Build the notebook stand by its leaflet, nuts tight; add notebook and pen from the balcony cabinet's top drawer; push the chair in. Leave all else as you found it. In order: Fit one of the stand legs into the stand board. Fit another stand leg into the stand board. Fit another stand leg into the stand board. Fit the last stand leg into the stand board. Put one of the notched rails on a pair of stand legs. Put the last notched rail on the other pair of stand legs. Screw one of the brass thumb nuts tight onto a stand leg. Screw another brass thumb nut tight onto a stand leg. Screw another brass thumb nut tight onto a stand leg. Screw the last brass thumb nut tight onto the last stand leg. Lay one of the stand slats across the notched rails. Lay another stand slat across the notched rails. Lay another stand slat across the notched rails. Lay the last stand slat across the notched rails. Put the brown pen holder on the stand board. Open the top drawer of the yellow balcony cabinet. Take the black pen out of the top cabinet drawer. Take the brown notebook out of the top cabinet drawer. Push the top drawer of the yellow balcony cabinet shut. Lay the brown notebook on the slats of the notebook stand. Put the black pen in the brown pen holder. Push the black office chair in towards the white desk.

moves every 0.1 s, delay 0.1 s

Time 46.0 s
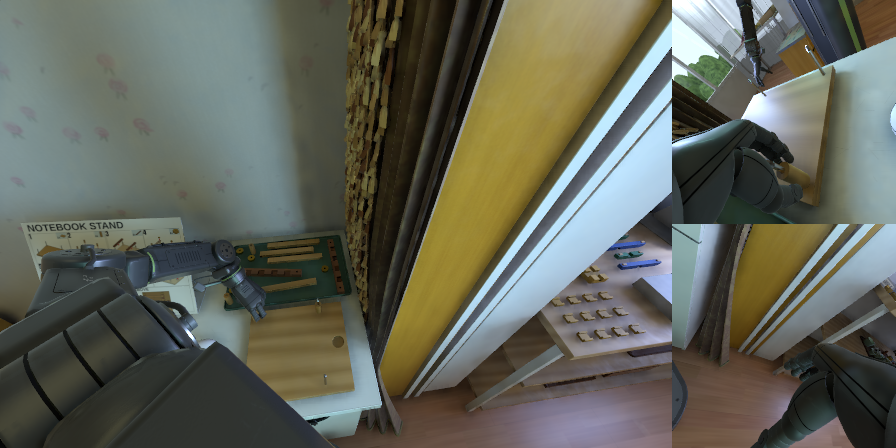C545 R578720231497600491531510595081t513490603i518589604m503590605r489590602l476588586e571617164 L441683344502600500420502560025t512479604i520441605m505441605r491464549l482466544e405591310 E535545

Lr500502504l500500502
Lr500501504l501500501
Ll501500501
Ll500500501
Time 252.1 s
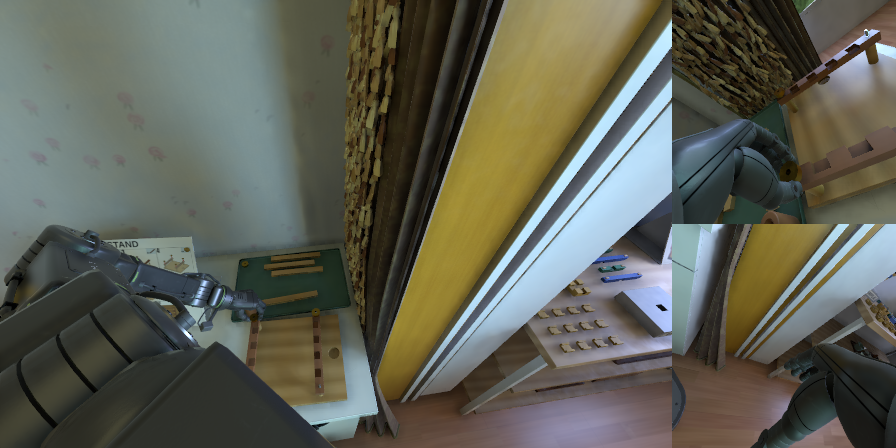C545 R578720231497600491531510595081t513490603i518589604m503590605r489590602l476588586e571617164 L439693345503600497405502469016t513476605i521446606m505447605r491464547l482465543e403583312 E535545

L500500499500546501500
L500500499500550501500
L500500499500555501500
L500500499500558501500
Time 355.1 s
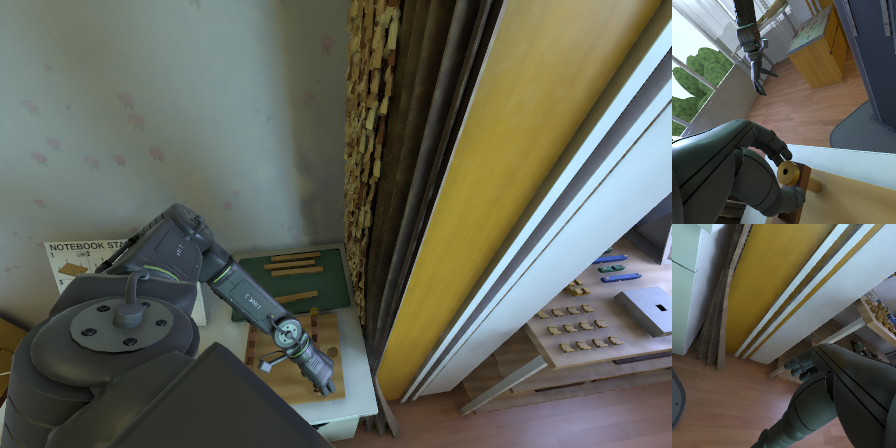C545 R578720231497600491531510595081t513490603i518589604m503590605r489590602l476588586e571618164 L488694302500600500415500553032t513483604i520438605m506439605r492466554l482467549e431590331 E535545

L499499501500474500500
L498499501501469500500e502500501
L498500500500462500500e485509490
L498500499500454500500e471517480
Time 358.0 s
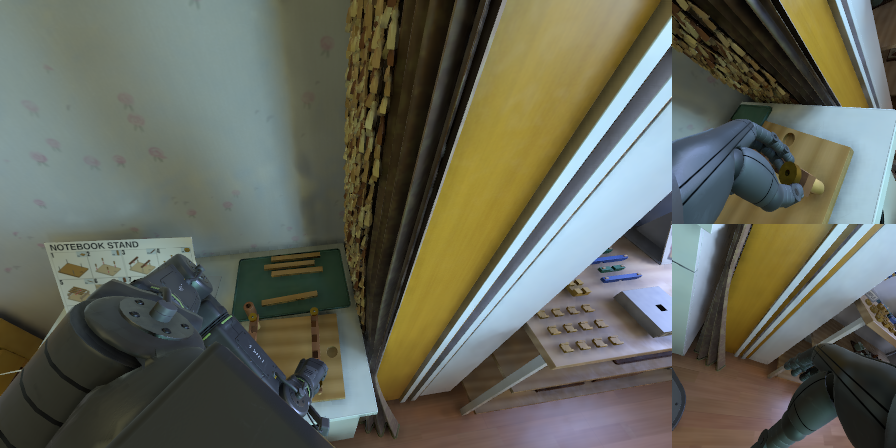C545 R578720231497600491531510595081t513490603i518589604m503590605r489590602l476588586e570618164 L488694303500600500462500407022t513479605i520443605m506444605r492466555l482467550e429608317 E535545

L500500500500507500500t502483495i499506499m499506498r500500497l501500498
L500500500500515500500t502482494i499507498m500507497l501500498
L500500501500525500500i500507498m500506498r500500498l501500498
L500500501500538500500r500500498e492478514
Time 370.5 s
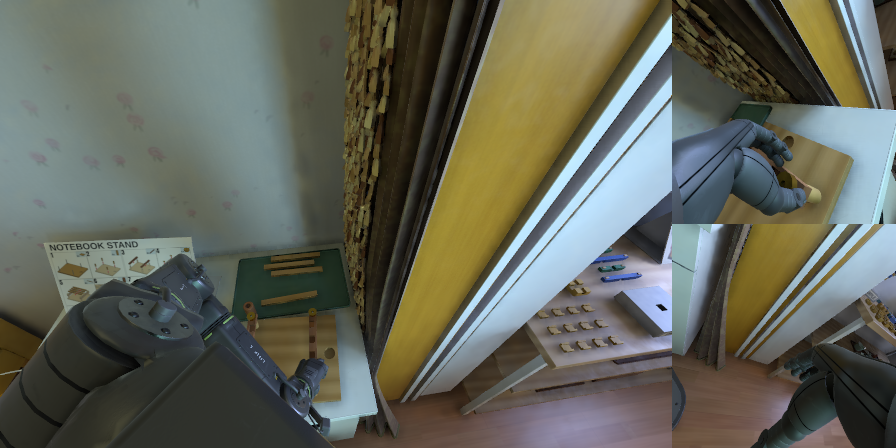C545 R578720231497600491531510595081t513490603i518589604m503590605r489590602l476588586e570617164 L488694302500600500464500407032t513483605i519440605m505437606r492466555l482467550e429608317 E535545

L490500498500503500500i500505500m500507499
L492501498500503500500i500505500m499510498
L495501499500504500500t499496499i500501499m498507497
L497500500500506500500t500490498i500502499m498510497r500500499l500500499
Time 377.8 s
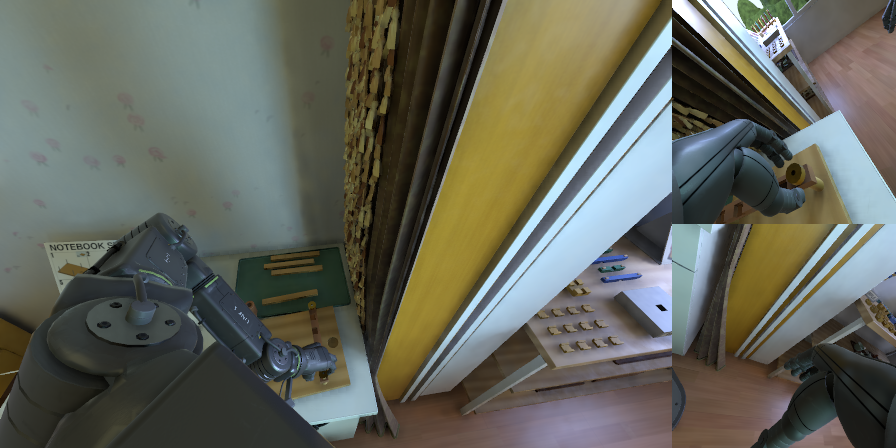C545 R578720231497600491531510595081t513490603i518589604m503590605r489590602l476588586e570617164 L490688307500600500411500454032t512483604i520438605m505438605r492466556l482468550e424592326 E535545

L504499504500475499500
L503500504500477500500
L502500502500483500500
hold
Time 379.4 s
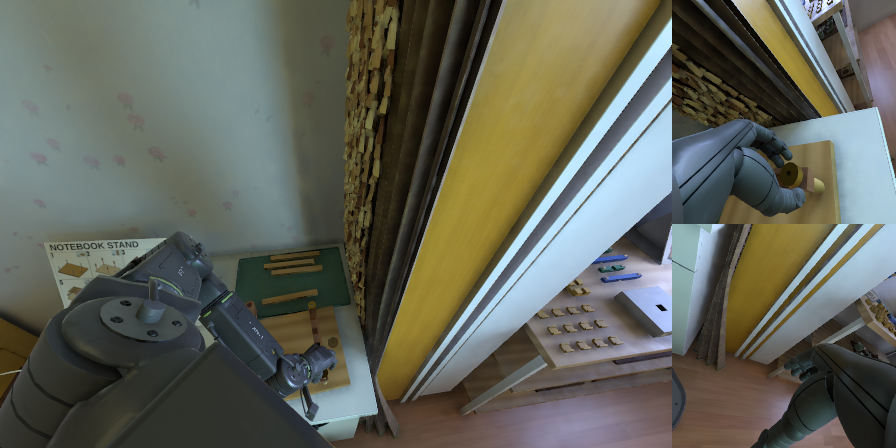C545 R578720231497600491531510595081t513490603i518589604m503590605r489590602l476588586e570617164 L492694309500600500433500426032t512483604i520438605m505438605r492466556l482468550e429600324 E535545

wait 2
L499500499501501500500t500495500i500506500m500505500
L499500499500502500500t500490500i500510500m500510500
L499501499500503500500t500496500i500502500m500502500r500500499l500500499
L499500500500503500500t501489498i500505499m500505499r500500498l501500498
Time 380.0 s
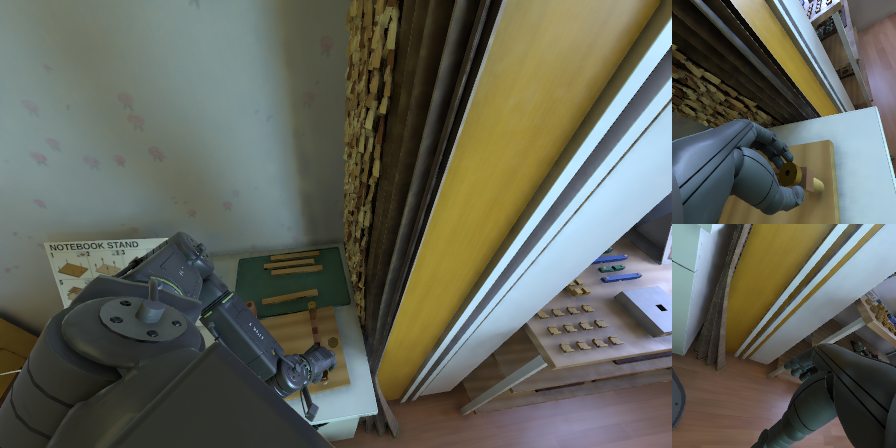C545 R578720231497600491531510595081t513490603i518589604m503590605r489590602l476588586e570617164 L492694309500600500432500427024t513479604i520443606m505442605r492466556l482468550e429600324 E535545

L499500500500504500500t502484495i499507497m500505497
L499500500500506500500t502484495m500506498r500500497l501500498
L500500500500515500500t501483495i499509498m500506498l501500498
L500500500500524500500t501484495i499509498r500500498
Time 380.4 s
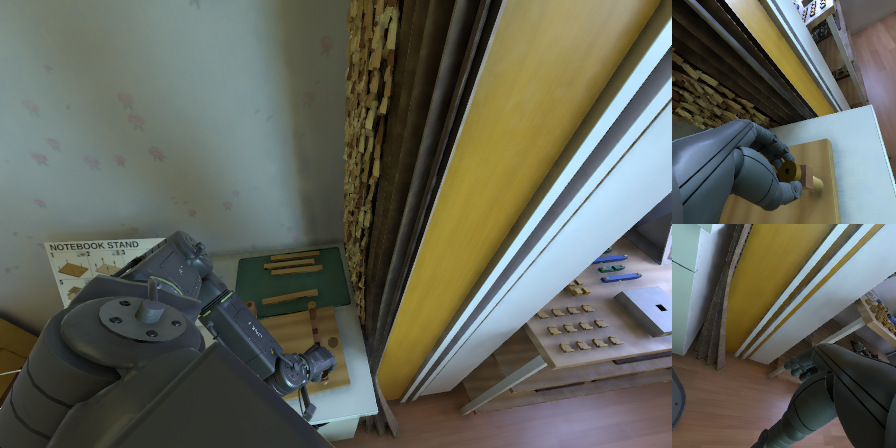C545 R578720231497600491531510595081t513490603i518589604m503590605r489590602l476588586e571617164 L491694309500600500429500429017t513475604i520444605m505446604r492466554l483467548e429600324 E535545

L500499500500530500500r500500498l500500498
L500499500500530500500r500500498l500500498e499485509
L500500500500522500500r500500498
L500500499500513500500r500500498l500499498
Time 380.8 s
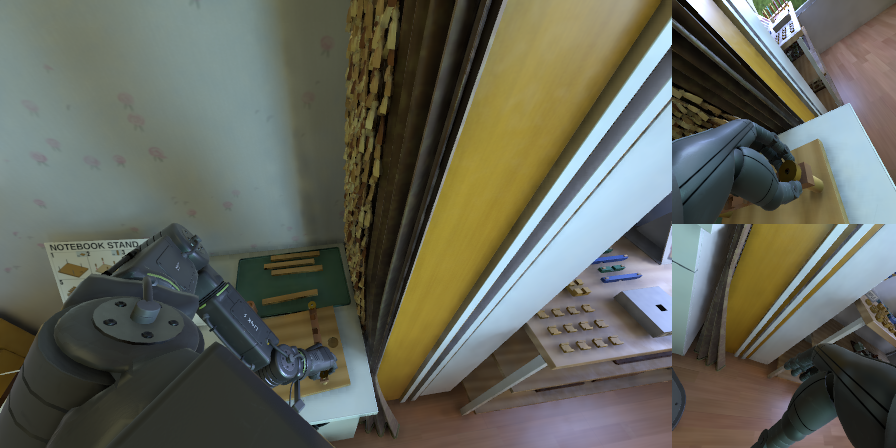C545 R578720231497600491531510595081t513490603i518589604m503590605r489590602l476588586e571617164 L492694309500600500413500451017t513475604i520445605m505447604r492466551l482467546e428596326 E535545

hold
Lr500499498
Lt500489497i499506498m500502499l500499499
Lr500499498
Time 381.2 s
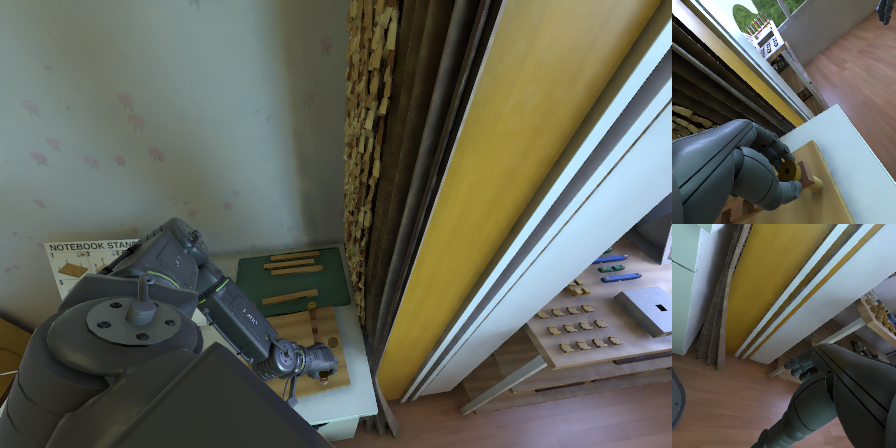C545 R578720231497600491531510595081t513490603i518589604m503590605r489590602l476588586e570618164 L491695309500600500408500461017t513475604i520445605m505447604r492466549l482466544e428595327 E535545

L500499499500503500500t500487496i499508498m500503499
L500500500500517500500t501480493i499511497m500507498r500499499l500499499
L500500500500531500500t502480492i498512496m500508497
L500500500500537500500t503478492i498512496m500509497
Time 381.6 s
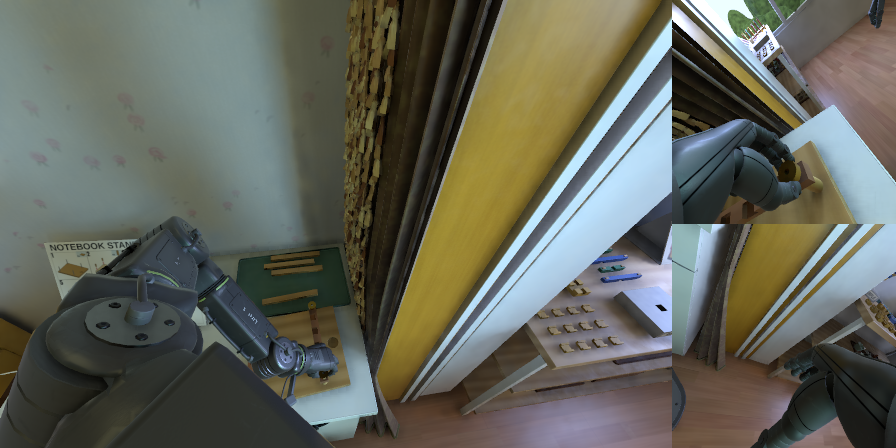C545 R578720231497600491531510595081t513490603i518589604m503590605r489590602l476588586e570618164 L492695309500600500405500469016t512475604i520445605m505447604r492465547l482465543e428594327 E535545

L499499500500533500500t503476490i498513495m499509496e506489509
L499499499500523500500t503473489i498515495m499511496
Lt503476491i498513496m500508497
Lt502481493i498512496m500507497
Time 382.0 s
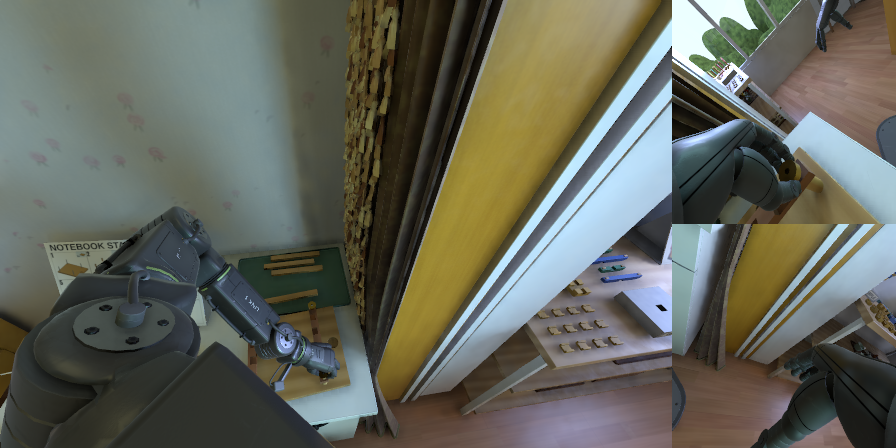C545 R578720230497600491531510595081t513490603i518589604m503590605r489590602l476588586e570618164 L491694308500600500400500501016t513474604i520445605m505448604r492464547l482465543e429591330 E535545

Lm500506497
Lt501483494i499511497r499499500
Lt501481493i499512496m500507497
L500500499500502500500t502478492i499514496m500509497
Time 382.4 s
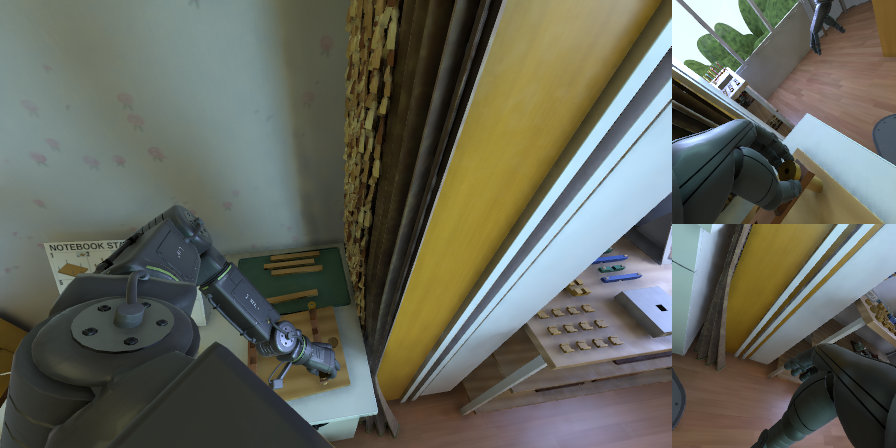C545 R578720230497600491531510595081t513490603i518589604m503590605r489590602l476588586e570618164 L491694308500600500400500504016t513474604i520444605m505447604r492464547l482465543e430590330 E535545

L500500499500516500500t502477491i498515495m500509496
L500500499500530500500
L499500499500537500500t501484495i498510497m500505498
L499499499500534500500t501485495i499510497
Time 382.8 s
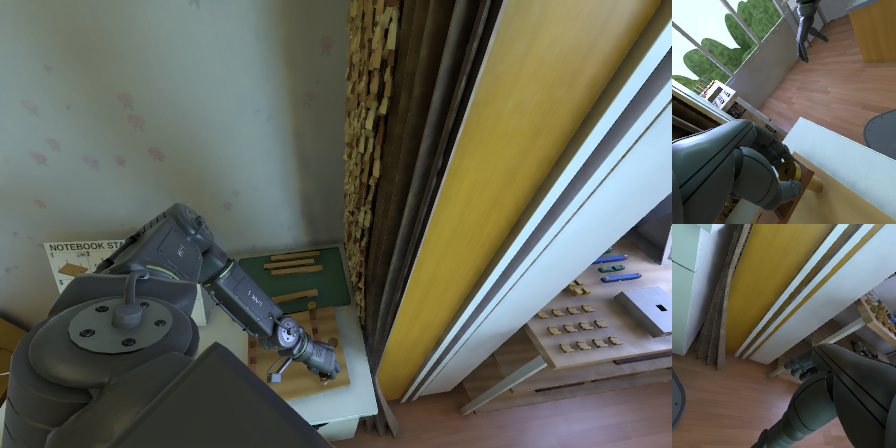C545 R578720230497600491531510595081t513490603i518589604m503590605r489590602l476588586e571618164 L492695309500600500402500522016t513475604i519445605m505448604r491464547l482465543e431590331 E535545

L499500499500523500500t500483494i500512496
Lt498480493i500514496m500506498
L499500498t496477491i499517494m500507497
Lt499475489i499517495m500509496
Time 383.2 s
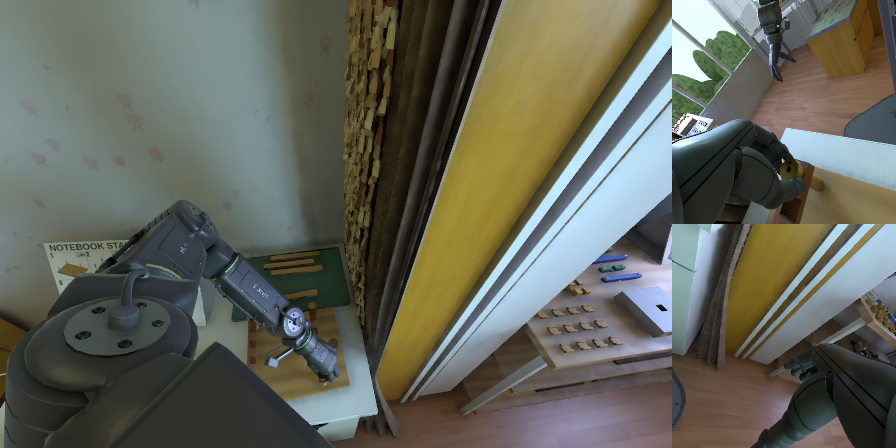C545 R578720230497600491531510595081t513490603i518589604m503590605r489590602l476588586e570617164 L491694309500600500410500545016t518474604i519442606m505449604r491464547l482465543e432589332 E535545

L499500498
Lt499475490m500508496
L499500498500502501500t498476490
L499500498500510501500
L499500498500518501500t498478491i499516495m500507497
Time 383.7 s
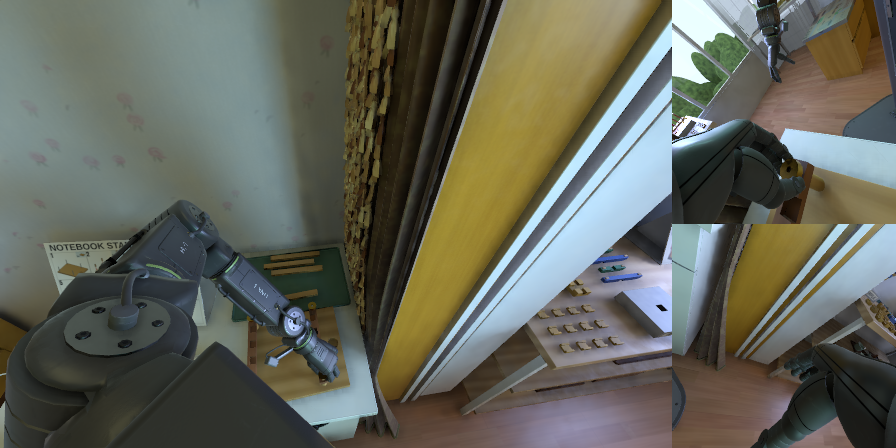C545 R578720230497600491531510595081t513490603i518589604m503590605r489590602l476588586e570617164 L491694309500600500411500546016t518474604i519442606m505449604r491464547l482465543e432589332 E535545

L499500498500521500500t497479491m500506497
L499500498500519500500t496480492i500516495m500505498
L499500498500513500500
Lt495479492
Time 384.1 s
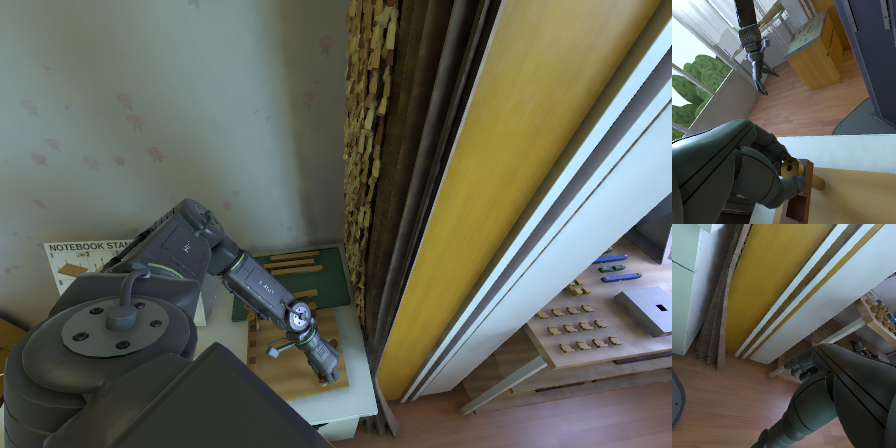C545 R578720230497600491531510595081t513490603i518589604m503590605r489590602l476588586e570617164 L491694308501600500422500563015t520474604i517442606m505451603r491464547l482465543e434589333 E535545

Lt494480493i501515496m500503499
L499500499
hold
Lt493482493m500502499
L500500499500502501500t493484494i501515496m500501499
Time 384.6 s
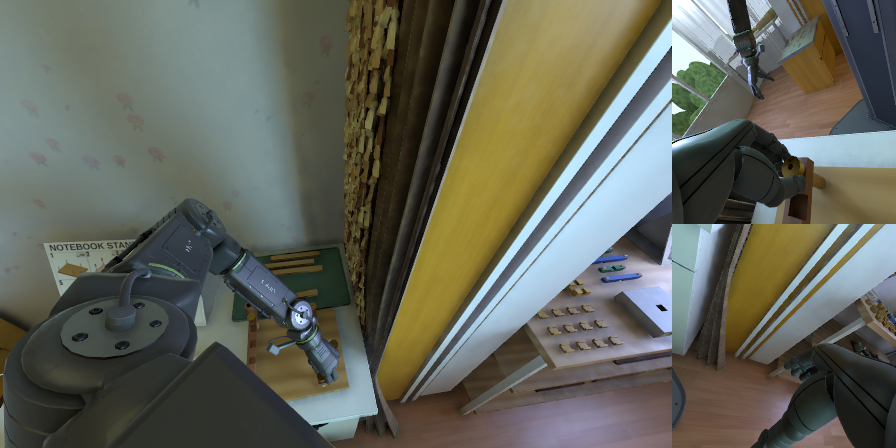C545 R578720230497600491531510595081t513490603i518589604m503590605r489590602l476588586e570617164 L491694309501600500424500565014t520473604i518441606m505451603r491464547l482465543e435589333 E535545

L500500498500510501500t492484494i501514496e504502500
L499500498500518500500
L499500498500521500500i501515496
L499500498500519500500t494483494i500517495
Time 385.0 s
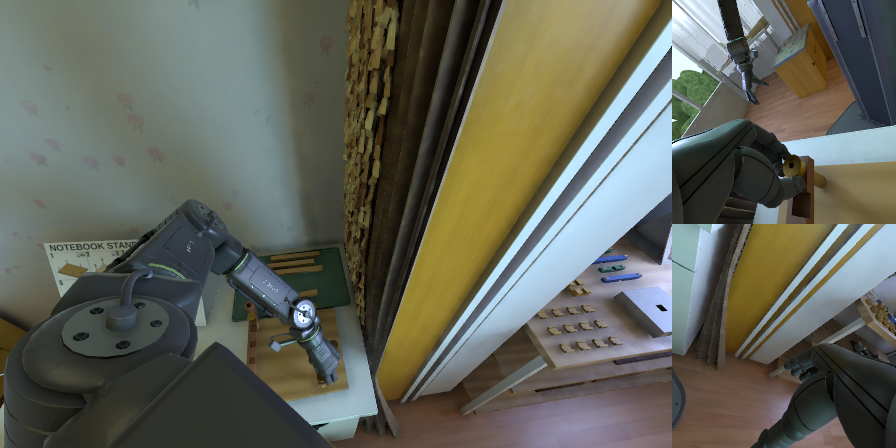C545 R578720230497600491531510595081t513490603i518589604m503590605r489590602l476588586e570618164 L492695308501600500432500573011t514470603i519442606m505452603r491464547l482465543e436590333 E535545

L499500499500513501500t503488496m500504499
Lt504494498i498512496
Lt503497499i499510497
Lt503499500i499509498m500502500
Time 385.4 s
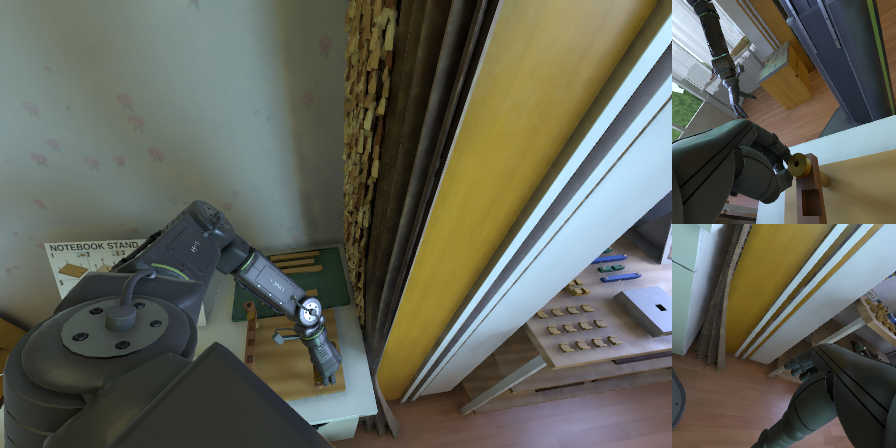C545 R578720231497600491531510595081t513490603i518589604m503590605r489590602l476588586e570618165 L491695308500600500443500582000t511461600i520447605m505453603r491464547l482465543e438590334 E535545

Lt502502501i499508498m500500501
Lt502504502i499506499m500499501
L498500501500501500500t501507503i499505499m500498501l500500501
L498500501500509500500t501507503m500497501r500501502l500501502
L498500501500517500500t501506502i500505499r500501503l501501503
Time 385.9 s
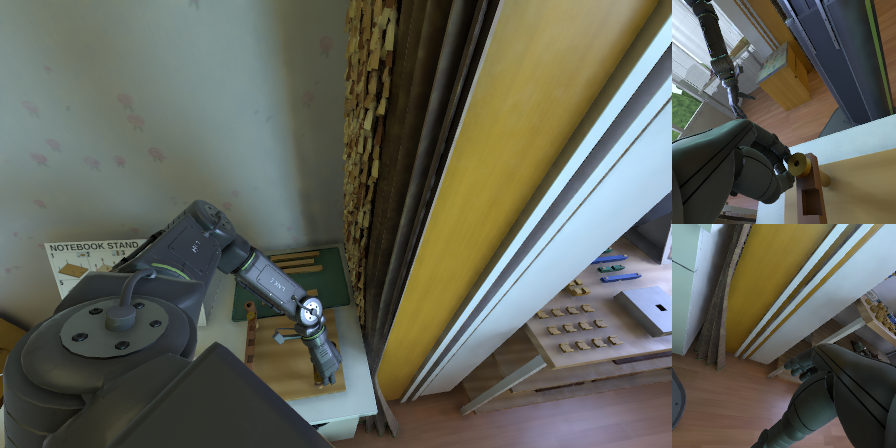C545 R578720231497600491531510595081t513490603i518589604m503590605r489590602l476588586e570618165 L491695308500600500443500582003t512464602i520446606m505452604r491464547l482465543e439590334 E535545

L498500500501520499500t501504501i500505499r500502503l501501503
L498500501501519500500i500504499m500499500r500501503l501501503
Lt500503501i500504499m500498501r500501503
L497500500500507500500t500503501
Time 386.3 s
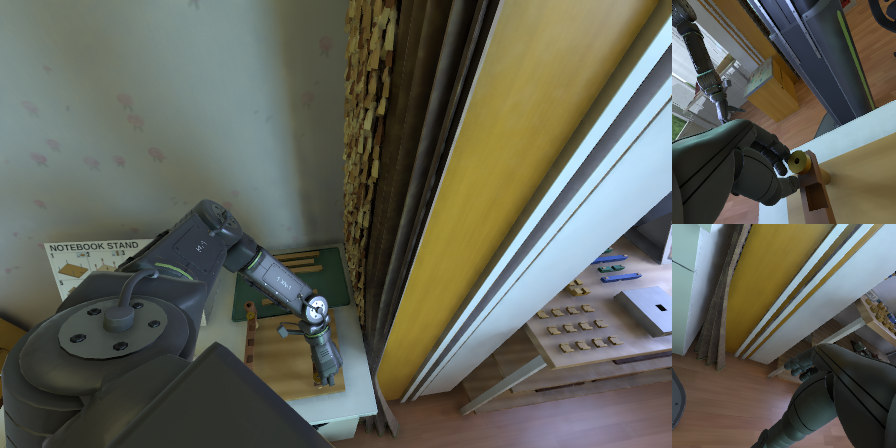C545 R578720231497600491531510595081t513490603i518589604m503590605r489590602l476588586e570618164 L491695308500600500459500591010t513470604i519444606m505450605r491466551l482466546e442591335 E535545

L497500500i501505499r500500502l500500501
Lt500502500i501506498r500500502l500500501
Li501507498l500500501
Li500508498r500500502l500500501
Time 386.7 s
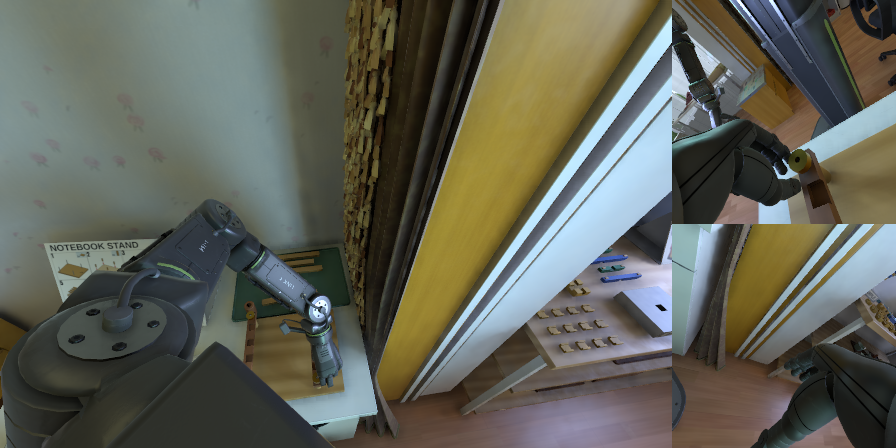C545 R578720231497600491531510595081t513490603i518589604m503590605r489590602l476588586e570618164 L491695308500600500465500594014t513473605i520444606m505448605r491466554l482467548e443591335 E535545

Ll500500501
L498500501500501500500i499508498l500500501
L498500501500509500500i499509498
L498500501501517500500i499509497
L499500501501520500500i499509497l501500501
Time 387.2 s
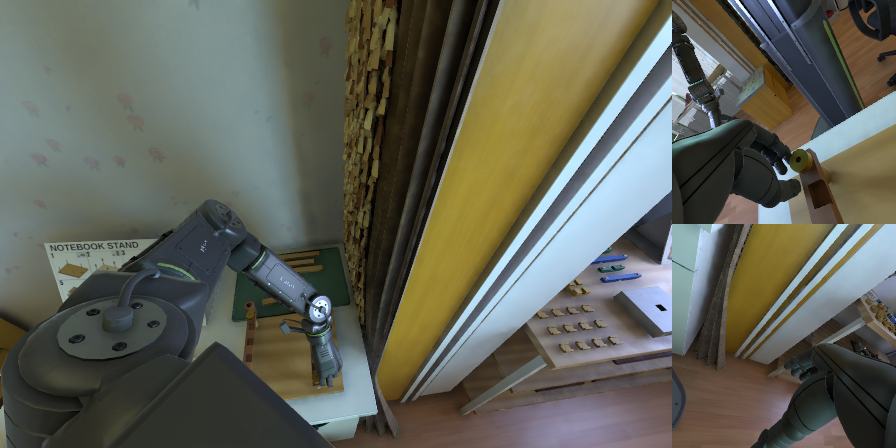C545 R578720231497600491531510595081t513490603i518589604m503590605r489590602l476588586e570618165 L491695308500600499467501594014t513473604i520446606m505448605r491466555l482467549e444591335 E535545

L499500501501518500500i499509497
L499500501500512500500
L499500501500507500500
hold
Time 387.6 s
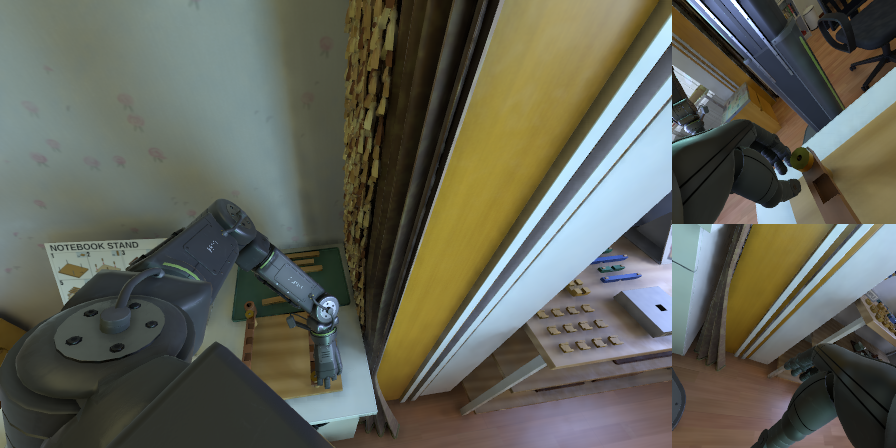C545 R578720231497600491531510595081t513490603i518589604m503590605r489590602l476588586e570618165 L491695308500600500486500599012t513473604i520448605m505448605r491466556l482467550e448591336 E535545

hold
Li499508498
hold
Lt500503500i499505498m500497500
L498500501501498500500t500509500i500498498m500491500
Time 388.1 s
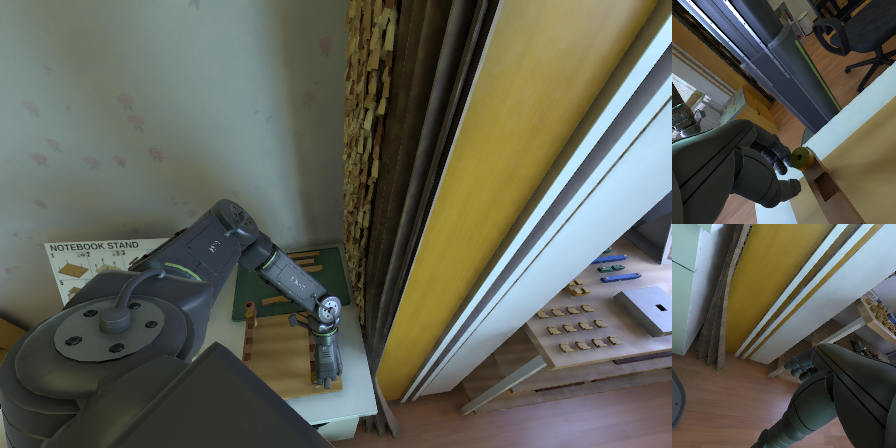C545 R578720231497600491531510595081t513490603i518589604m503590605r489590602l476588586e570618165 L491695308500600500488500599012t513473604i520448606m505448606r491466556l482467550e449591336 E535545

L498500502501496500500t500509500i500495498m500491500
L498500501500494500500t500507500i500494499
L499499500500491500500i500494500
L499499499500485500500i500495500
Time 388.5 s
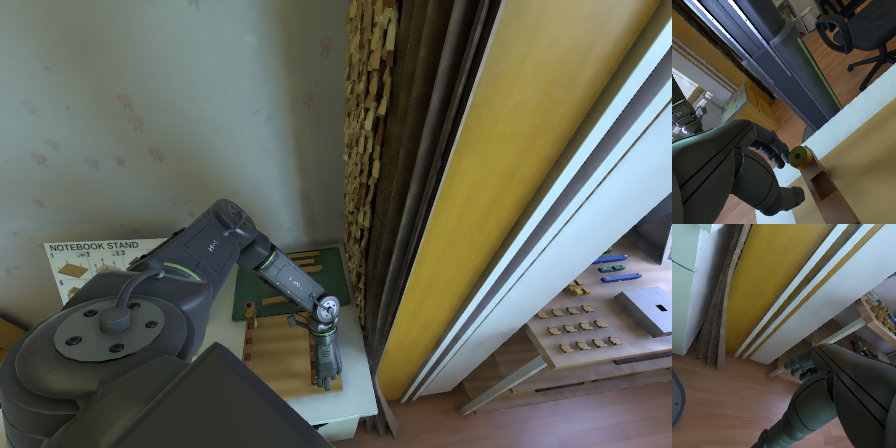C545 R578720230497600491531510595081t513490603i518589604m503590605r489590602l476588586e570618164 L491695308500600500485500599029t512482604i520443604m505439606r491466556l482467550e448591335 E535545

L500499499500479500500i500497501
L500500499500482500500
hold
hold
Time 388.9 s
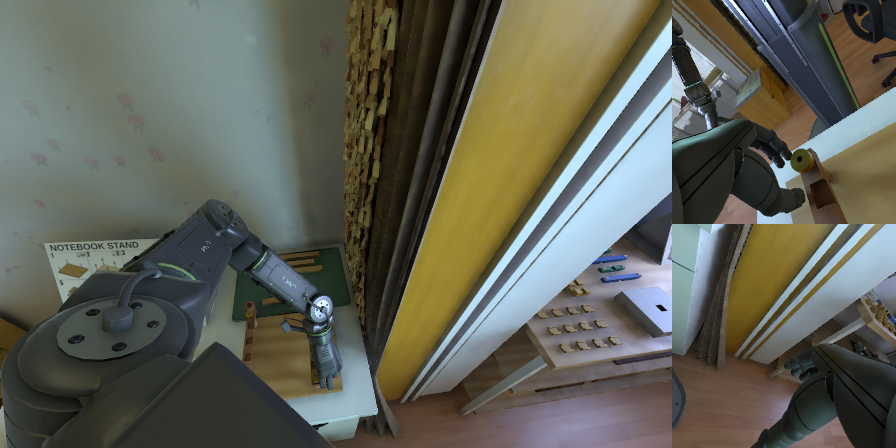C545 R578720230497600491531510595081t513490603i518589604m503590605r489590602l476588586e570618164 L491695308500600500467500594032t512483604i520439605m505439606r491466556l482467550e444591335 E535545

hold
L499499499500499500500
L499499499
hold
Lt500497500i500502500m500503499
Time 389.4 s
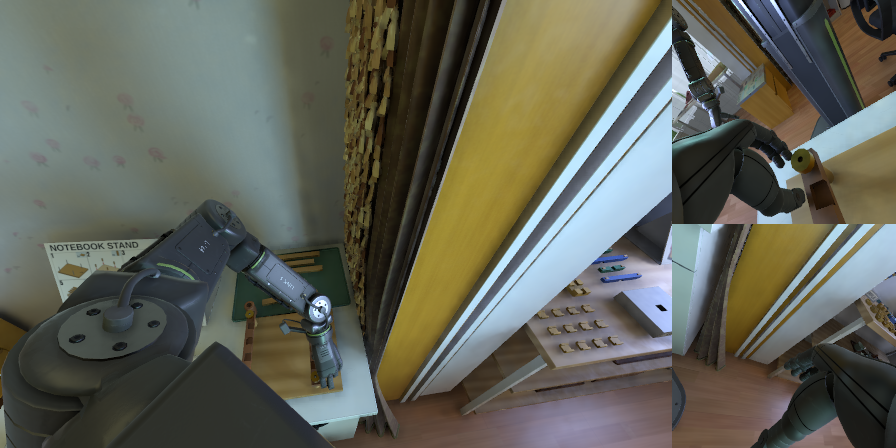C545 R578720230497600491531510595081t513490603i518589604m503590605r489590602l476588586e570618164 L491695308500600500464500593032t512483604i520439605m505439606r491466556l482467550e443591335 E535545

L497499498t500495500i500507500m500506499
L495499497t500495500i500509500m500505500
L493499496t500496500i500504500m500504500
L492499496t500496500i500504500m500504500
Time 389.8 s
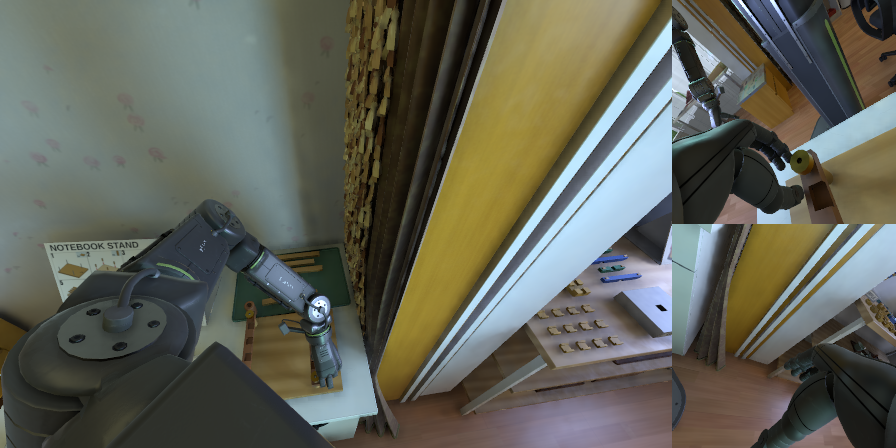C545 R578720230497600491531510595081t513490603i518589604m503590605r489590602l476588586e570618164 L491695308500600500464500593023t512479604i520444605m505443605r491466556l482467550e443591335 E535545

L491499496t501496500i500499500m500504500
L490499496t502496500
L490499496t501494498i499504499m500502499r500500499l500500499
L491499496t502487495i499510497m500505497r500500497l500500498
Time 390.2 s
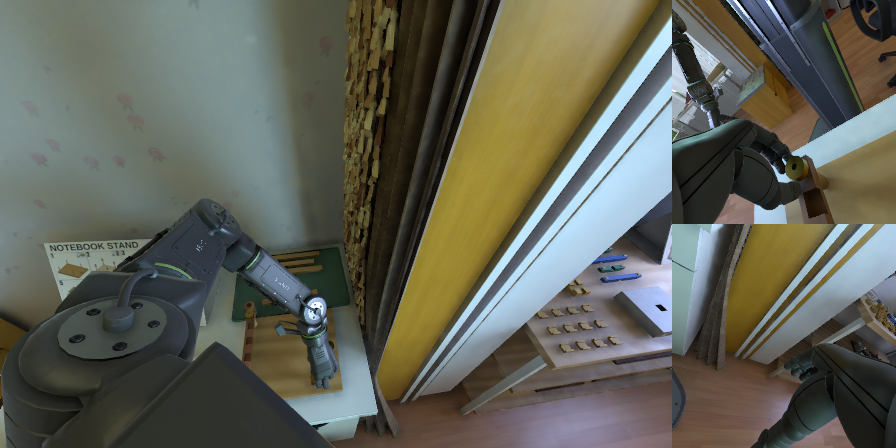C545 R578720231497600491531510595081t513490603i518589604m503590605r489590602l476588586e570618164 L488694307500600500464500593017t512475604i520443606m505447605r491466556l482467550e441590335 E535545

L493499496
L495499497t504485495i499511497m500506497l500500498
Lt504484495i498512497r500500498l501500498
Lt504482493i498513496m499507497r500500498
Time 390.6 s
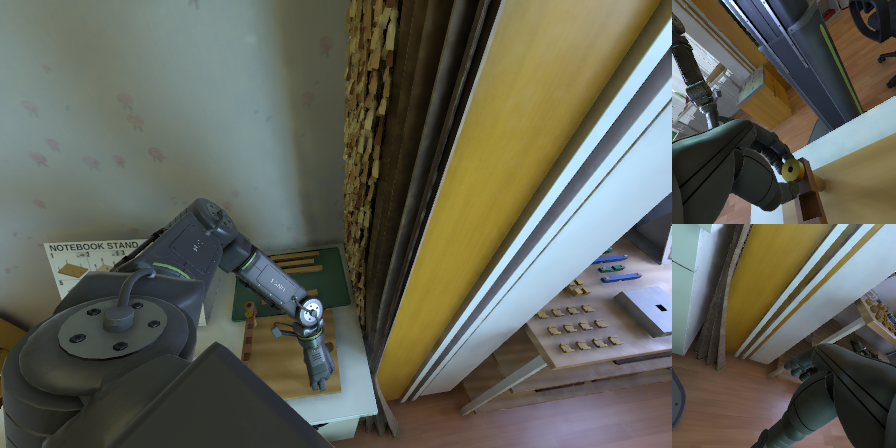C545 R578720230497600491531510595081t513490603i518589604m503590605r489590602l476588586e570618164 L487694306500600500464500593015t511474603i520444605m506449604r491466553l482467548e440590334 E535545

Lr500500498l501500498
Lr500500498l500500498
Lt505481493i498515495m500505498r500500498
L502499497
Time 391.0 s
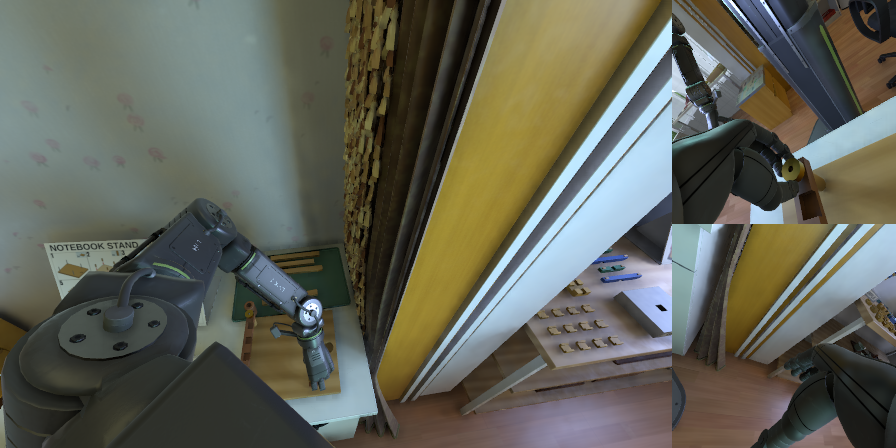C545 R578720230497600491531510595081t513490603i518589604m503590605r489590602l476588586e570618164 L486694306500600500464500593012t511473603i520444606m505451603r492466550l482467545e440590334 E535545

L505499495m500504499r500499498l500499498
L508499493t505482494m500503500e510498504
L510499491t504483494i497513496m500500501r500499498e512500504
L512499490t503484495i497511497m500497501l500499499
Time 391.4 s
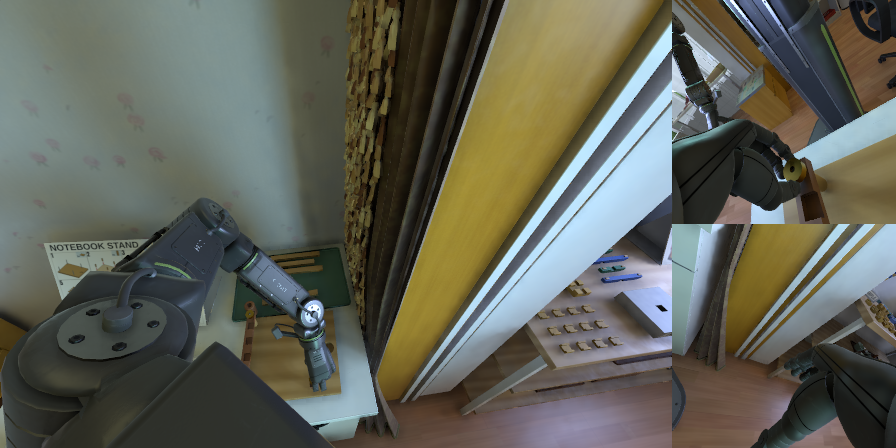C545 R578720230497600491531510595081t513490603i518589604m503590605r489590602l476588586e571618164 L488694305500600500464500593012t512475604i521446605m505454603r492465548l482466543e441590334 E535545

L514499490t503486496i498509498m500499500r500499499
L515499489t502487496i498507498
L513499490t501487496i499505498
L509499492t501489497i500503499
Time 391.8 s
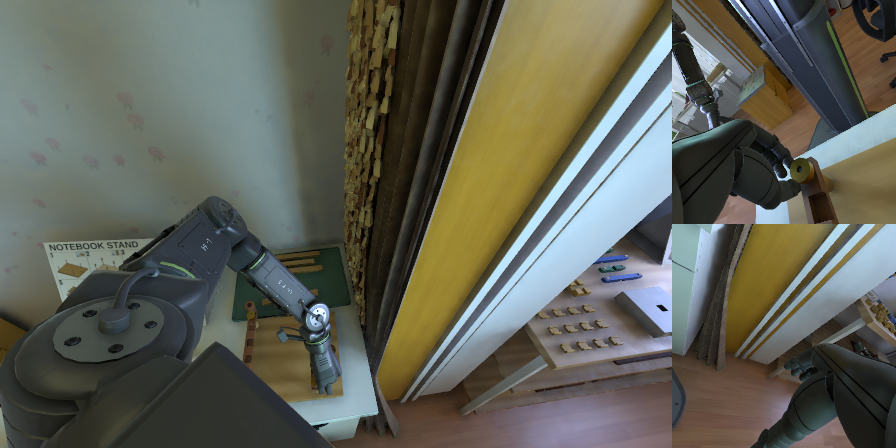C545 R578720230497600491531510595081t513490603i518589604m503590605r489590602l476588586e570617164 L491694303500600500464500593005t512470603i519452604m505453603r492464547l482465543e444590335 E535545

Lt500506503i501496502m501495502r500502506l501502505
L501499498
Lt499508503r500501505
Lm500499501r500500502l500500502
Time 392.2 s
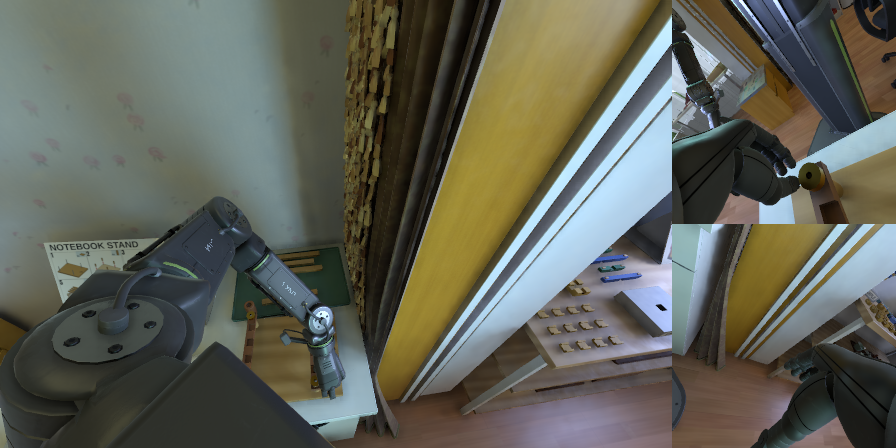C545 R578720231497600491531510595081t513490603i518589604m503590605r489590602l476588586e570617164 L493694302500600500464500593010t513471604i520449605m505449605r492466552l482467547e446590336 E535545

Lr500500502
Ll500500501
Lr500500502l500500501
Ll500500501
L499498499l500500501
L499494499
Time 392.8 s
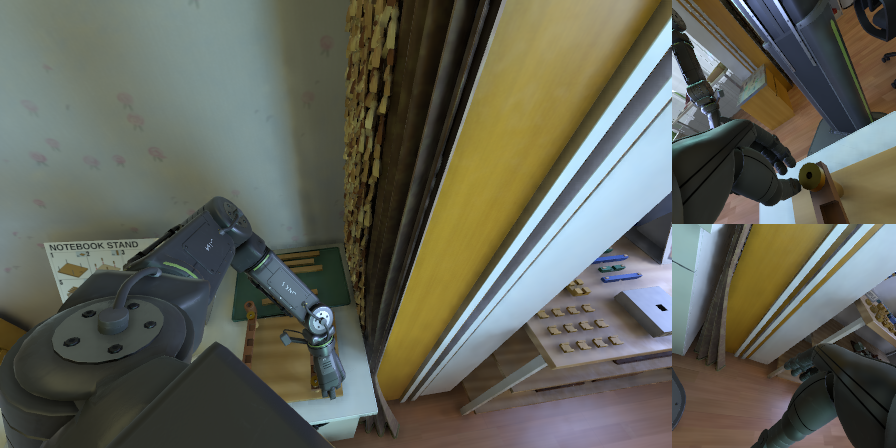C545 R578720231497600491531510595081t513490603i518589604m503590605r489590602l476588586e570617164 L493694302500600500464500593011t513473605i520449605m505448605r492466555l482467549e446590336 E535545

L500488499e492494501
L500484499
L499483499
hold
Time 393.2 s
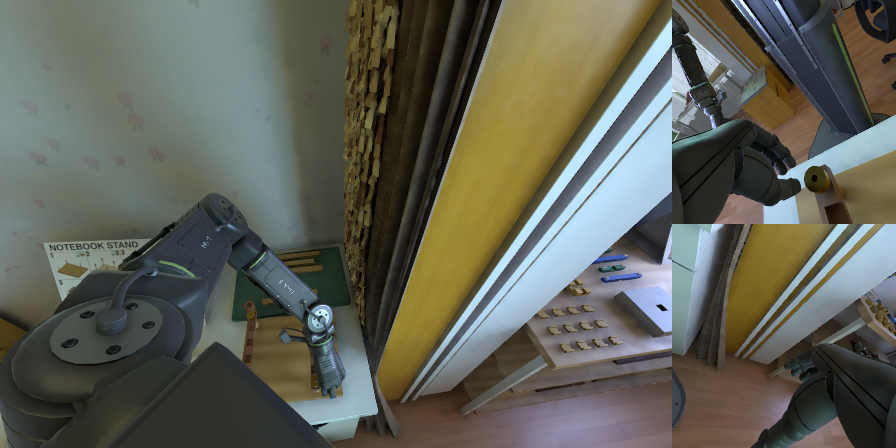C545 R578720230497600491531510595081t513490603i518589604m503590605r489590602l476588586e570617164 L493690302500600500464500593011t513473605i520449605m505448605r492466556l482467550e445588336 E535545

L500493500
hold
hold
hold
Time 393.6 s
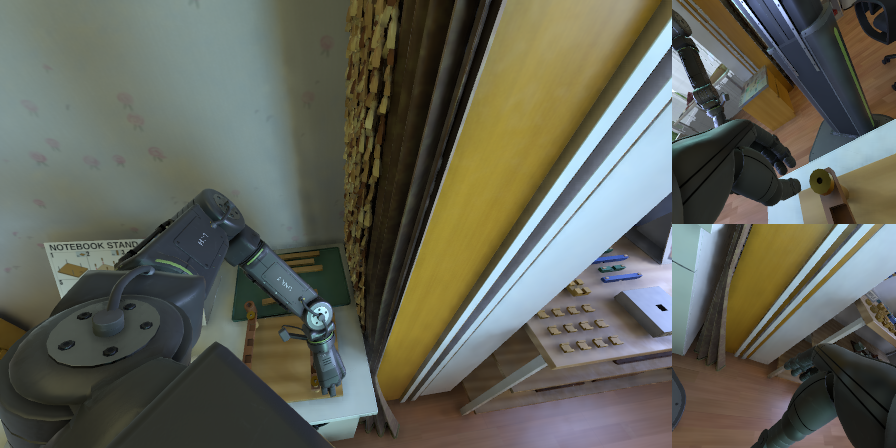C545 R578720230497600491531510595081t513490603i518589604m503590605r489590602l476588586e570617164 L493688302500600500464500593011t513473605i520449605m505448605r492466556l482467550e443587337 E535545

L499499499500499500500
L498499499500492500500t500506500i500494500m500495500
L496500500500484500500t500510500i500490500m500490500
L495500501500478500500
L494500501500475500500
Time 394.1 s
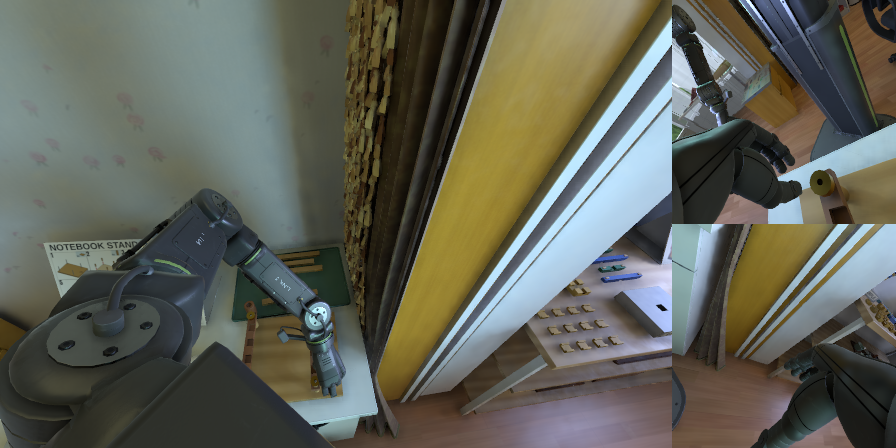C545 R578720230497600491531510595081t513490603i518589604m503590605r489590602l476588586e570617164 L493688302500600500458500591020t512477605i520444605m505444605r492466556l482467550e442586336 E535545

L495499501500475500500
L495499501500474500500e481497495
L495499501501474499500t500501500e484496496
L495500500500474499500
